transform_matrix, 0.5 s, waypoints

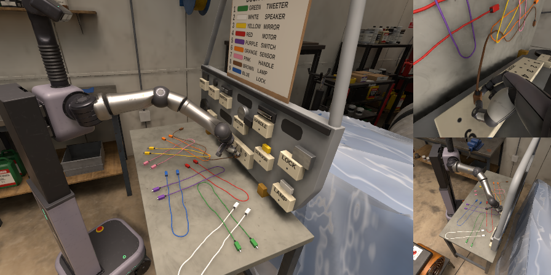R 535 -569 104, 43 -60 -68, 44 79 -42, 4, tips 11 26 91, 16 47 92, 6 37 52, -8 37 47. Base. Camera -236 -987 673, 69 55 -48, 63 -77 3
matrix: -0.790 0.440 0.427 0.535 0.121 0.794 -0.596 -0.569 -0.601 -0.419 -0.680 0.104; gripper: 0.004; thumb: 0.011 0.026 0.091; index: 0.016 0.047 0.092; middle: 0.006 0.037 0.052; ring: -0.008 0.037 0.047
base: 0.000 0.000 0.000

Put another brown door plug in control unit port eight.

matrix: -0.790 0.441 0.426 0.543 0.121 0.794 -0.596 -0.576 -0.601 -0.419 -0.680 0.105; gripper: 0.000; thumb: 0.015 0.049 0.077; index: 0.020 0.025 0.073
